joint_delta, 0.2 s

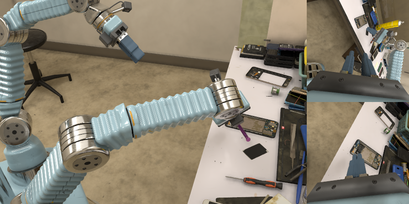R joints -2 22 -12 64 19 67 78, 643 -275 76, 50 44 -75, 87 -20 46, 1. L joints -5 10 41 81 -9 58 -134, 465 -48 209, 41 -64 -66, -8 -74 67, 24. Torso joints 236. Camera 166 -832 695, 31 72 -62, 90 -44 -6

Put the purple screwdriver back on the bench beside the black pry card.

R518540475444554540684499 L500500500500500501500500
